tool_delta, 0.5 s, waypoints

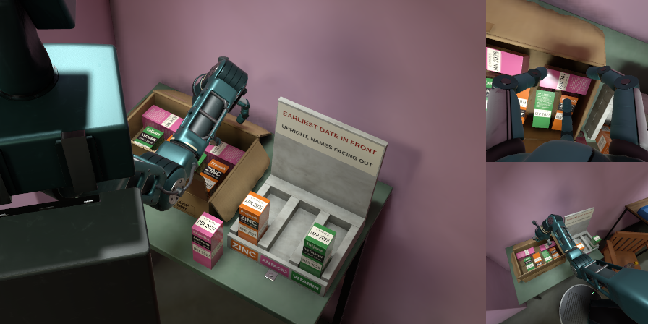R -18 1097 1064, 16 97 18, 71 1 -70, 72, tips 0 -44 152, 38 22 152, -38 22 152. Camera 2002, 2 76 65, 100 -3 0

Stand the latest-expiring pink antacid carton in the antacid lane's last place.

R492504524503493531500t500500500i501500500m499500500
